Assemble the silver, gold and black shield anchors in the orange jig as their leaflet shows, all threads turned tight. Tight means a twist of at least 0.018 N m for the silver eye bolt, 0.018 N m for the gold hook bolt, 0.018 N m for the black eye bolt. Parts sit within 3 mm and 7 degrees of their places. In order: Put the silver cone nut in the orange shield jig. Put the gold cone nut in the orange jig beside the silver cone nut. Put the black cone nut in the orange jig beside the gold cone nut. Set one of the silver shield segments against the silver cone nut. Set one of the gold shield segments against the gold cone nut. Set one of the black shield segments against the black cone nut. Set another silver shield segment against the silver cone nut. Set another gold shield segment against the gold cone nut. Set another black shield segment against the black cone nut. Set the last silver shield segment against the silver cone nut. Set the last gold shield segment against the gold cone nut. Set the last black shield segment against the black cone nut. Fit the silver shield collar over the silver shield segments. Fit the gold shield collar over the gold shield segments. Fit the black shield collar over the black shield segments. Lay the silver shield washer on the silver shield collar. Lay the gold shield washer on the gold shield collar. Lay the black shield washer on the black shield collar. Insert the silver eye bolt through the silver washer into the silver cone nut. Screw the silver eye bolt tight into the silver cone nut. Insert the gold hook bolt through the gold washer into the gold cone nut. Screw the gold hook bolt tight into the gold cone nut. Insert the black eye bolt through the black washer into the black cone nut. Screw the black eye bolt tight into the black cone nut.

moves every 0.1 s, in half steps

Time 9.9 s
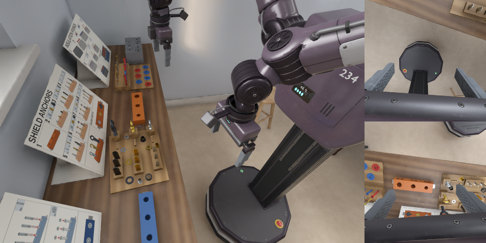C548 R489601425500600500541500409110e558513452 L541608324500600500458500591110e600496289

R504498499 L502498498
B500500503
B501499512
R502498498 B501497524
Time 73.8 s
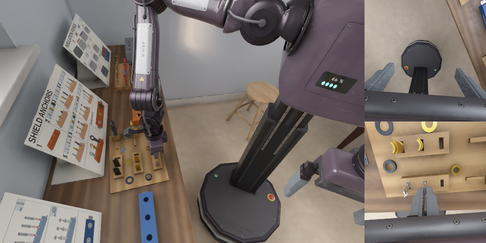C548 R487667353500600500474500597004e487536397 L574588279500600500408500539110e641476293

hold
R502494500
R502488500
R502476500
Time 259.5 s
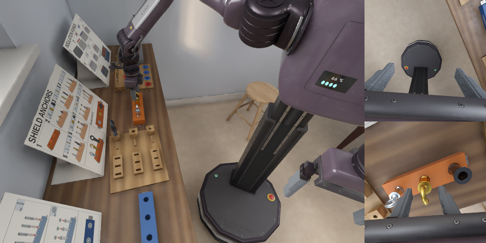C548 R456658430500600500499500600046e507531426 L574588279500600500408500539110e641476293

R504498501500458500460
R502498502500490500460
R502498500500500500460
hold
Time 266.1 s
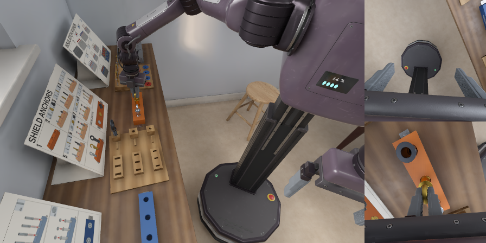C548 R455658430500600500597500475008e517547433 L574588279500600500408500539110e640476293

R504510503500620500500
R504510503500620500500
R504508503500620500500e520550499
R504506503500620500500e521550497
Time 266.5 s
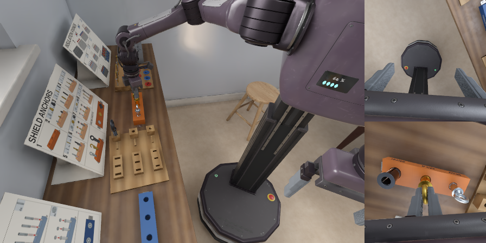C548 R455658430500600500551500414008e521556434 L574588279500600500408500539110e640476293

R504504503500594500538
R506504501500544500500
R506504501500512500500
hold
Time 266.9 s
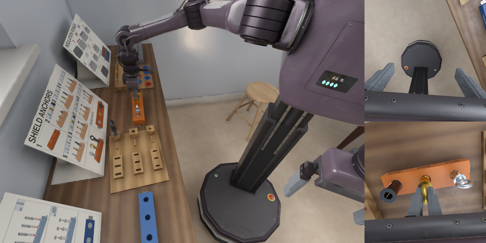C548 R455658430500600500511500401008e523560434 L574588279500600500408500539110e640475293

hold
hold
hold
hold
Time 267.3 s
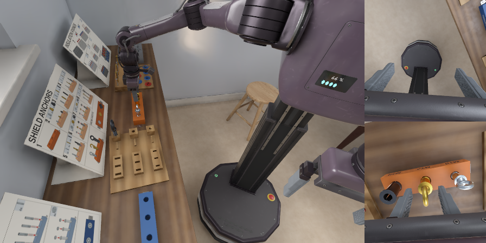C548 R456659430500600500511500401046e523561434 L574588279500600500408500539110e640475293

R502496500500474500500
R502494502500426500500
R502494502500392502500
R502496500500382502500e482464501
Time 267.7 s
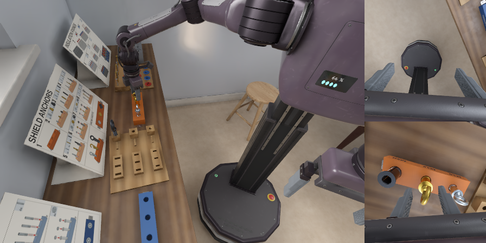C548 R455658430500600500555500417046e522555434 L574588279500600500408500539110e640475293

R502498500500382500500
R502498500500382500500
R504498501500382500500
R504498501500382500500e476464488
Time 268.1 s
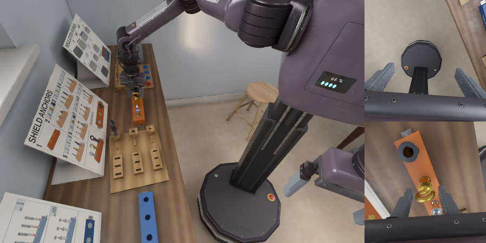C548 R455658430500600500600500492046e517546433 L574588279500600500408500539110e641476293

R502498500500382500500
R502498500500382502500
R504498501500382502500e477466482
R502496500500382500500
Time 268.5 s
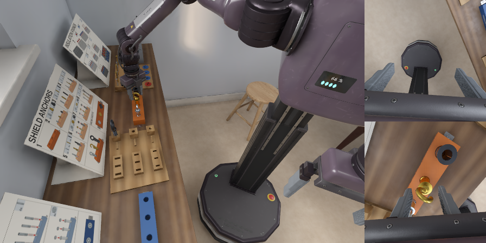C548 R456659430500600500560500580046e512538430 L574588279500600500408500539110e641476293

R502496500500382500500
R502498502500382500500e475474478
R504500501500410500500
R502498500500458502500
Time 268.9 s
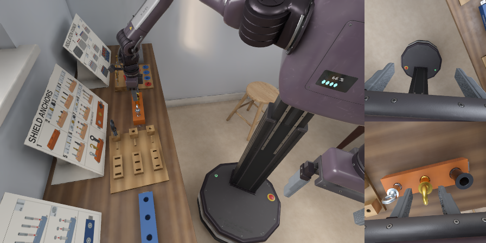C548 R456658430500600500491500600046e507532425 L574588279500600500408500539110e640475293

R504498501500490502500
hold
hold
R502498502500500500460
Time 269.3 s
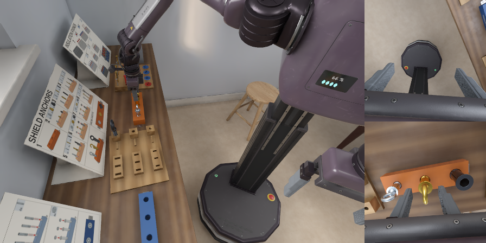C548 R456658430500600500489500599046e507531425 L574588279500600500408500539110e640475293

R502498502500500500460
R502498500500500500460
R502498500500502500460
hold
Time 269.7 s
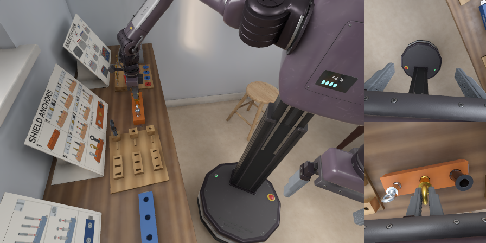C548 R455658430500600500489500599011e507531425 L574588279500600500408500539110e640475293

R504498501500500500500
hold
hold
R502502500500526500500
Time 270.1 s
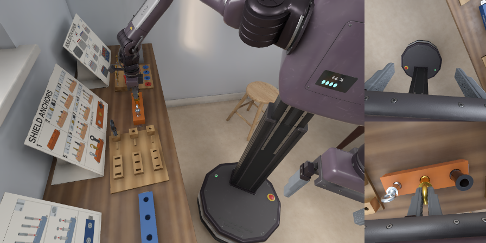C548 R455658430500600500492500600008e507531425 L574588279500600500408500539110e640475293

R502506500500574500500
R502508500500608500500
R504510501498618500500e523544522
R502510500498618500500e525548520
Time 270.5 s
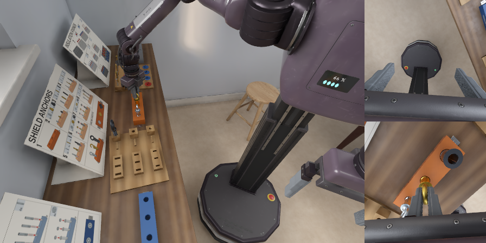C548 R455658430500600500556500583008e511537429 L574588279500600500408500539110e640475293

R502510500500618500500
R504510501500620500500
R504510501498620500500
R502510500498620500500e519552509
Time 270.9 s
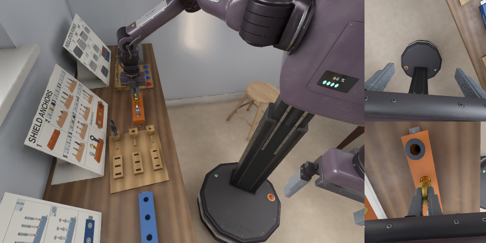C548 R455658430500600500600500508008e516545432 L574588279500600500408500539110e640475293

R502510500498620500500e521554505
R504510501500620500500e520552503
R504510501500618500500
R504508501498618500500
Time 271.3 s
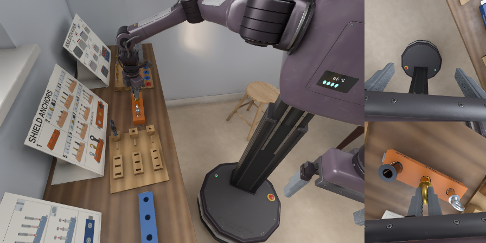C548 R455658430500600500560500420008e521555434 L574588279500600500408500539110e640476293

R502506500498620500500
R502504500500592500538
R504504501500544502500
R504504501500512502500
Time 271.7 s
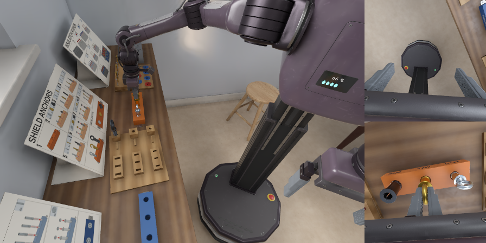C548 R455658430500600500512500401008e523560434 L574588279500600500408500539110e640476293

hold
hold
hold
hold
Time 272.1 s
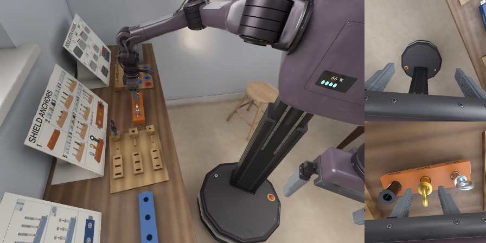C548 R455659430500600500511500401046e523561434 L574588279500600500408500539110e640475293

hold
R502496500500474500500
R502494502500426500500e488480500
R502494502500392500500
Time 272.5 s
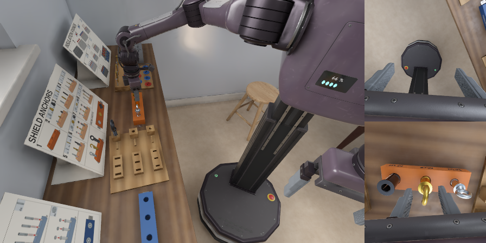C548 R456659430500600500546500411046e523558434 L574588279500600500408500539110e640475293

R502496500500382500500
R502498498500382500500
R502498500500384500500e479462493
R504498503500382500500
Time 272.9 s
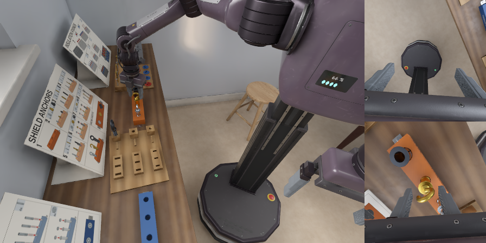C548 R455658430500600500598500480046e518549434 L574588279500600500408500539110e640475293

R502498500500382500500
R502498500500382500500e474466488
R502498500500382500500
R504498501500382502500
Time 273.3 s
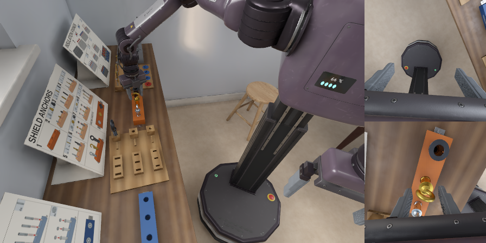C548 R455659430500600500576500565046e513541431 L574588279500600500408500539110e641476293

R504496501500382502500
R504498501500382500500e473468478
R502498500500382500500
R500498500500410500460
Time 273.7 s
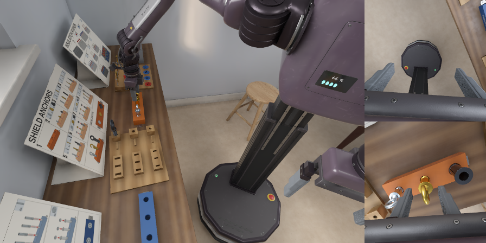C548 R456659430500600500499500600046e508532426 L574588279500600500408500539110e640475293

R502498500500458500460
R502498500500490500460
hold
hold
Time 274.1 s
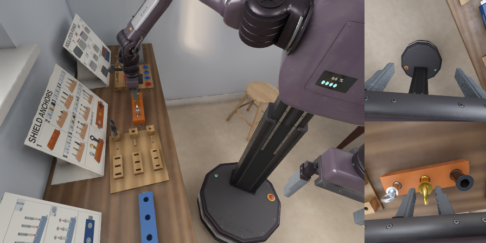C548 R456659430500600500489500599027e506531424 L574588279500600500408500539110e641475293

R502498500500502502466
R502498500
hold
hold
hold
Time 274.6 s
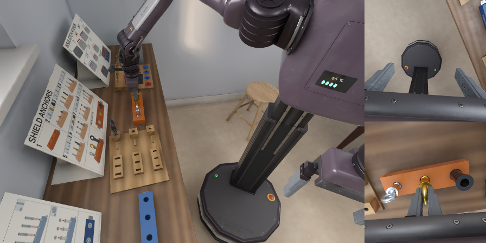C548 R456659430500600500490500599008e506531425 L574588279500600500408500539110e641475293

R502500500498526500500e505516507
R502506500498574500500
R504508501500606500500
R504510501500618500500e521542522
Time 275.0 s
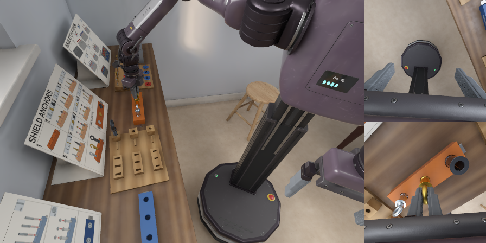C548 R455659430500600500546500589008e509535428 L574588279500600500408500539110e640475293

R502510502500618500500e523548520
R502510500500618500500
R504510501500620502500
R504510501500620502500
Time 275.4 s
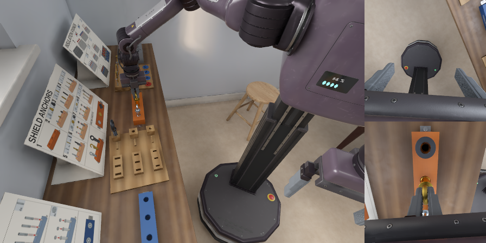C548 R455659430500600501598500519008e515543432 L574588279500600500408500539110e640476293

R504510503498618500500e521550507
R502510502498618500500e521554505
R504510501500620500500
R504510501500620500500
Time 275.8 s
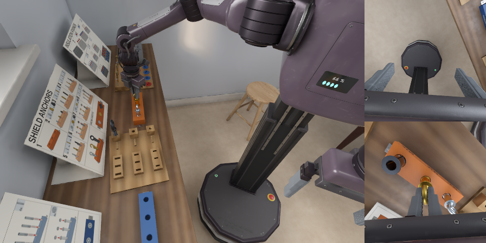C548 R455659430500600501576500435008e520553434 L574588279500600500408500539110e640476293

R504508501498618500500
R504506501498618500500
R504504501500594500500
R504504501500546500500
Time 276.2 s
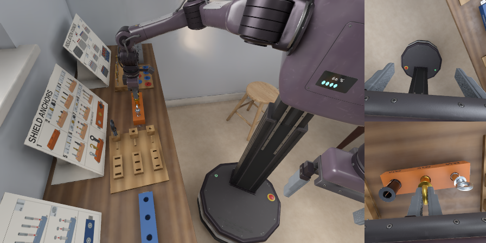C548 R455659430500600500512500401008e523560434 L574588279500600500408500539110e640476293

hold
hold
hold
R504504501500500500538
Re501510496
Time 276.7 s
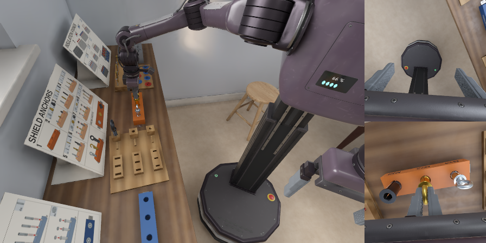C548 R455659430500600500511500401008e523561434 L574588279500600500408500539110e640476293

hold
hold
hold
hold
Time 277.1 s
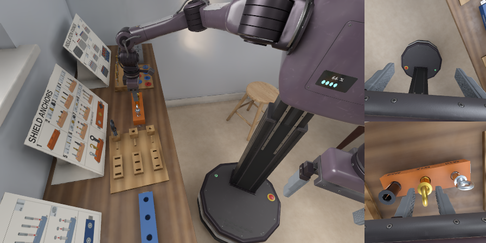C548 R455660430500600500511500401044e524562433 L574588279500600500408500539110e640475293

hold
hold
R504496503500474500500
R502494502500426500500
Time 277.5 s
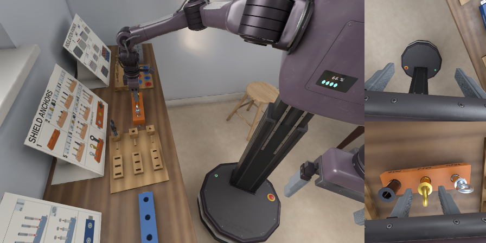C548 R456659430500600500518500402046e523561434 L574588279500600500408500539110e640475293

R500494502500392500500
R502496500500382500500
R502498500500382500500e482464497
R502498500500382500500
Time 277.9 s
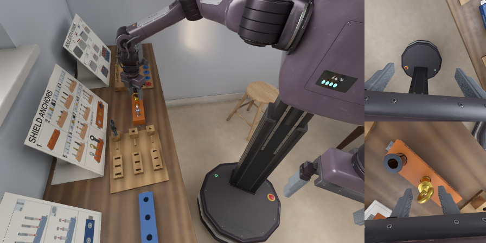C548 R455659430500600500591500459046e520552434 L574588279500600500408500539110e640475293

R504498501500382500500
R504498501500382502500
R502498500498382500500e478466486
R502496502500382500500 Le496502499
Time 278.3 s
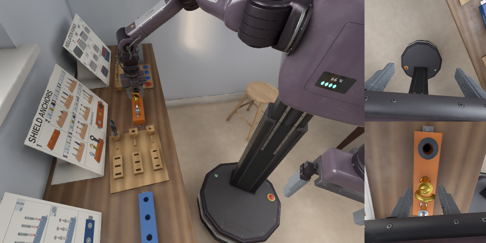C548 R455659430500600500589500546046e515543432 L574588279500600500408500539110e641476293

R502498500500382502500
R504498501500382500500e473468479
R502498500500382500500
R502498500500384502500
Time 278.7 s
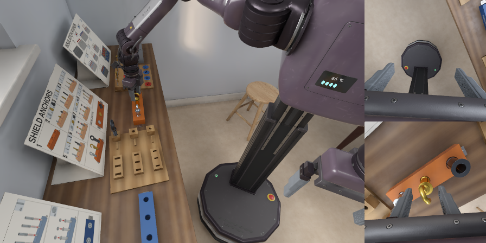C548 R455659430500600500519500598046e509535428 L574588279500600500408500539110e641476293

R504498501500410502460
R504498501500456500460
R502498500500490500460
hold
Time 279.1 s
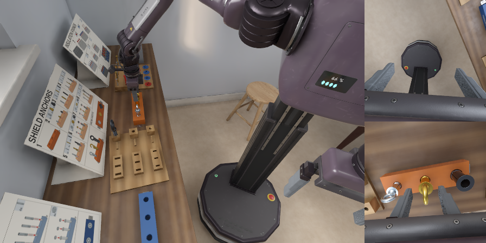C548 R456659430500600500489500599045e507532425 L574588279500600500408500539110e641476293

R502498502
R502498502500500500463
hold
hold
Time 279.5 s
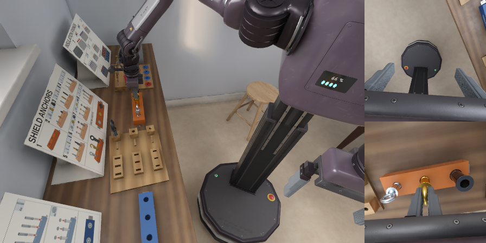C548 R455659430500600500489500599009e506532425 L574588279500600500408500539110e641476293

hold
hold
R504500501500528500500
R504506501500574500500e512528514
R502508500500606500500
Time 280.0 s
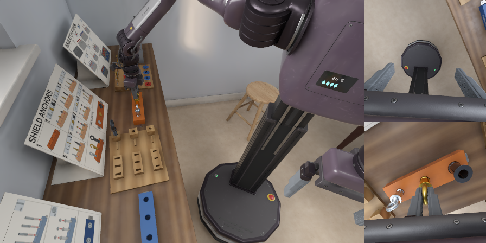C548 R455659430500600500525500597008e508534427 L574588279500600500408500539110e641475293

R502508500500618500500
R502508502498620500500e523546520
R502508500498620500500e529550519
R504508501500618500500e526546514
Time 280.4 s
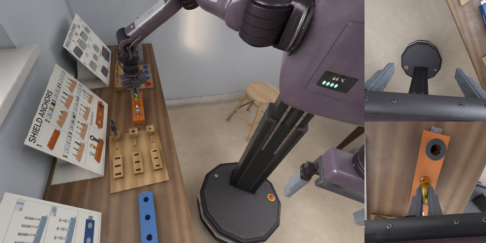C548 R455659430500600500591500540008e514542431 L574588279500600500408500539110e640476293

R504510501500618500500e525546510
R502510500500620500500e521546505
R502510500500620500500e520548503
R502510500498618502500e520548503
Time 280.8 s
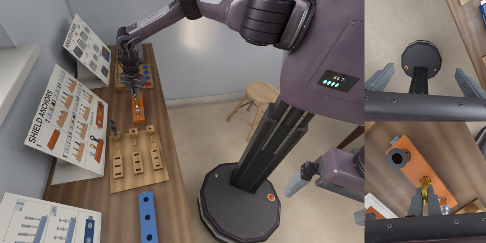C548 R455659430500600501589500454008e518551433 L574588279500600500408500539110e640475292

R504510501498618502500e520546503
R502508500498620500500e517550497
R502504500498620500500
R502504500500592502538
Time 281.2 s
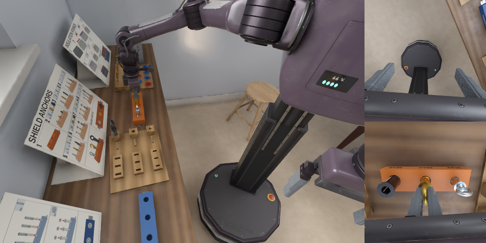C548 R455659430501600500530500405008e523560433 L574588279500600500408500539110e640475293

R504504501500544502500
hold
hold
hold
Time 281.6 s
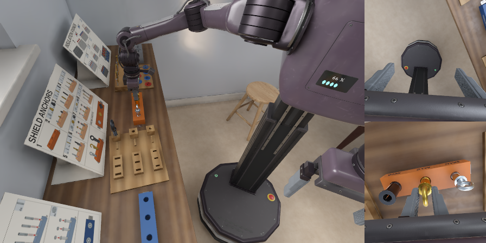C548 R456660430500600500511500401029e524562433 L574588279500600500408500539110e640475293

hold
R502496500
hold
R502496500500474500500
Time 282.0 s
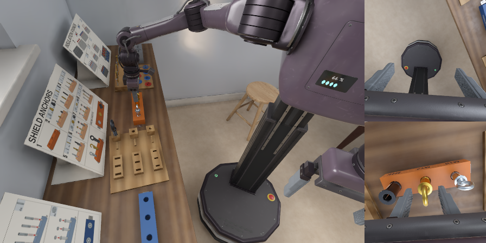C548 R456660430500600500513500401046e524562433 L574588279500600500408500539110e640475293

R502494502500426500500
R502494502500394500500
R504496501500382500500e482464501
R502498500500382500500
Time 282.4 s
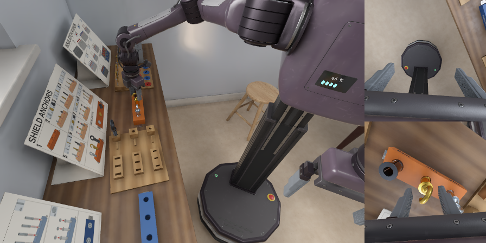C548 R455659430500600500580500440046e521555434 L574588279500600500408500539110e640476293

R504498501500382500500
R502498500500382500500
R502498500500382500500e480462489
R502498500500382500500
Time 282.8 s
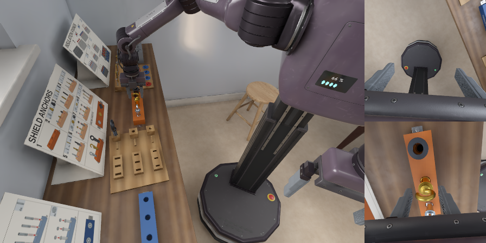C548 R455659430500600500597500525046e516546433 L574588279500600500408500539110e641476293

R502498500500384502500
R504498501500382502500
R504496501500382500500e475466482
R502498502500382500500
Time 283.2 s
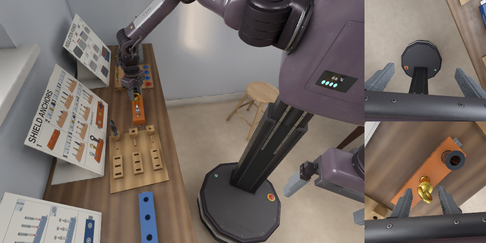C548 R456659430500600500551500586046e511537429 L574588279500600500408500539110e640475293

R502498500500382500500
R502498500500410500500
R502498500500458500500
hold
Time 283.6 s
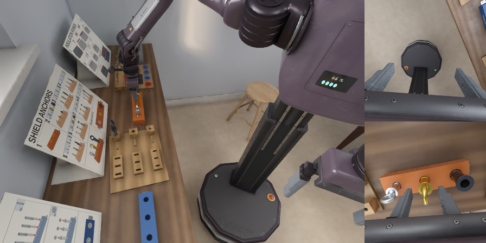C548 R455659430501600500489500599046e506532425 L574588279500600500408500539110e640475293

R504498501500500502500
hold
R502498500
hold
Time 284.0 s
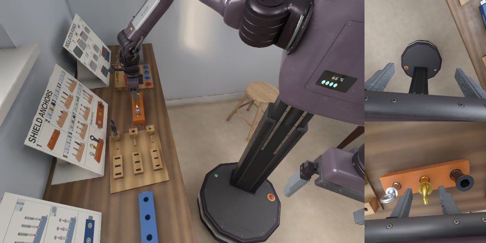C548 R455659430500600500489500599046e507532425 L574588279500600500408500539110e641475293

hold
R500498500
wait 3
R504498501500500500460
R504498501500500500460
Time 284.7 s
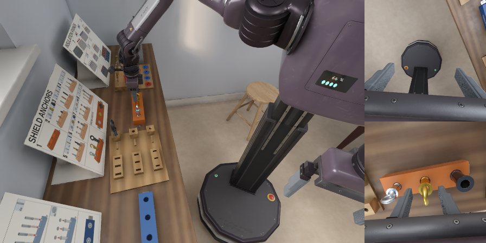C548 R455659430500600500489500599046e506532425 L574588279500600500408500539110e640475293

R502498500500500500460
hold
hold
R504498501500500500463
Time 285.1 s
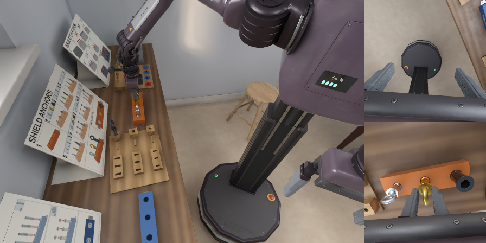C548 R455659430500600500489500599016e506532425 L574588279500600500408500539110e640475293

Re502508502
hold
hold
hold
